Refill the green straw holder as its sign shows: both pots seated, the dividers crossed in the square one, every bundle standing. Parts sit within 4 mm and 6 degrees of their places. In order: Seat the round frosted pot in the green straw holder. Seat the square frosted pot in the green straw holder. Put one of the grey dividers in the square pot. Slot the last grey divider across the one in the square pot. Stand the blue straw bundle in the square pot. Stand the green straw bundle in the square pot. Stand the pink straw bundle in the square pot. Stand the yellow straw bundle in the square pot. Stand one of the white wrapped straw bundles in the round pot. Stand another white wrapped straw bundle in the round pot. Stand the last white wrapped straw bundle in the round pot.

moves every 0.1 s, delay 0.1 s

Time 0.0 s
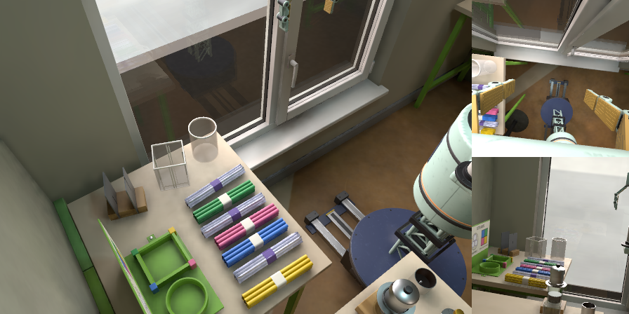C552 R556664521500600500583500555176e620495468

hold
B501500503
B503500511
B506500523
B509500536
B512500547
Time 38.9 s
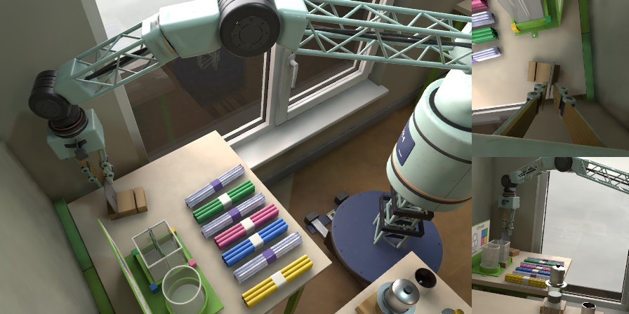C552 R398723405504600501405504470017e505599417

R500500500
R500500500500500500482
hold
hold
hold
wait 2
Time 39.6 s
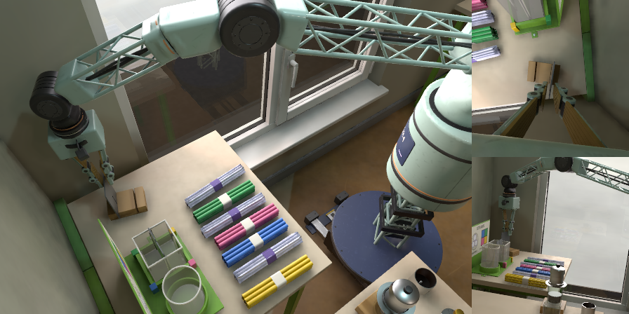C552 R398723405504600501405504470017e505599417

hold
hold
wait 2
R499488500
R499475499500501500500
R500462499500505500500
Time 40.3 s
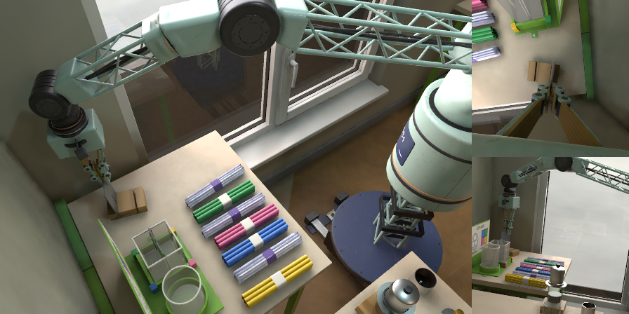C552 R397721405504600501405504470002e505598417

R502459498500511500500
R505456495500516500500
R509454492500518500500
R516457486500519500500
R521462481500520500500
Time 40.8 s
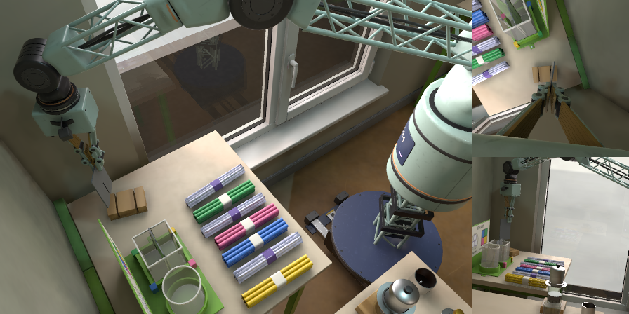C552 R400699402502600500400502494002e509583417

R527468476501520499500
R530475473501519499500
R533483469500519499500
R535488468500519499500
R536493467500520499500
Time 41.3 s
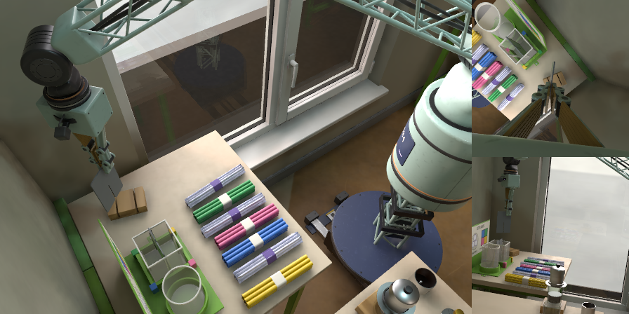C552 R415685389501600500404501529002e521560410

R536497468500520499500
R536499468499519499500
R536499467499519499500
R536499467499519499500
R535499468500519499500
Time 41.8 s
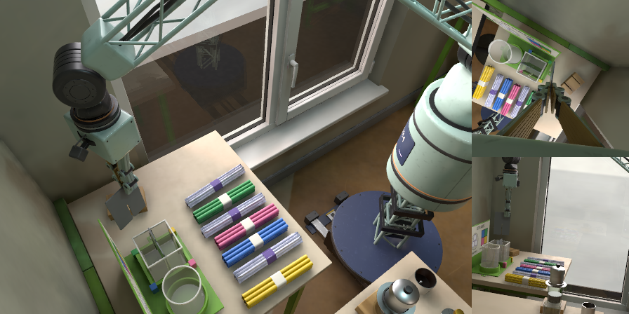C552 R433684372500600500421500561002e532545401

R534500469500518499500
R532499471500517499500
R525500478500513499500
R516500485499509499500
R508500493499505499500
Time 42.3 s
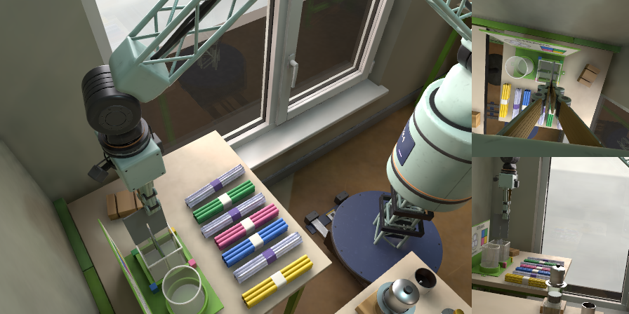C552 R449684358499600501441499581002e542536392

R502500498
hold
hold
R500506500
R501511500
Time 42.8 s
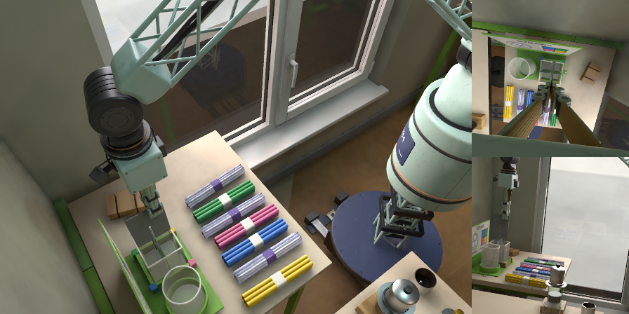C552 R450684357500600500444500583002e543535391

R500515500
R500514500
R500513500
R500514500
R500514500
